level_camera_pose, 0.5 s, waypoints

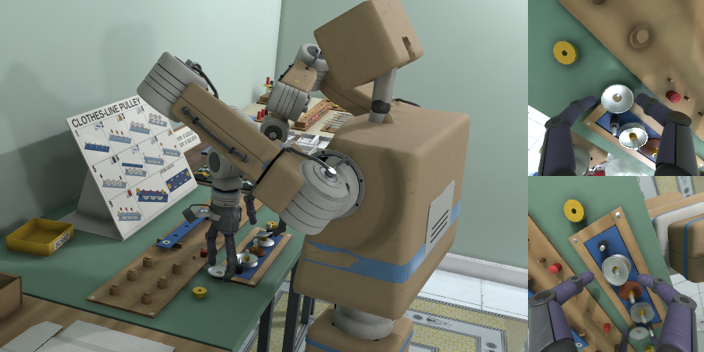R 56 589 1361, 0 100 0, 67 0 -74, 62, tips 0 -40 140, 0 39 140. L -37 613 1186, -1 100 0, -45 0 89, 61, tips 0 39 146, 0 -38 146. Base. Camera 635, 3 32 95, 100 -9 0
R514647590500600500567500426062t500500500i500500500 L491653546499600500455500589061t500500500i500500500 B500500500

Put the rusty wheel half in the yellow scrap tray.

R514654590500600499558500419061 L493643548499600500442500581061
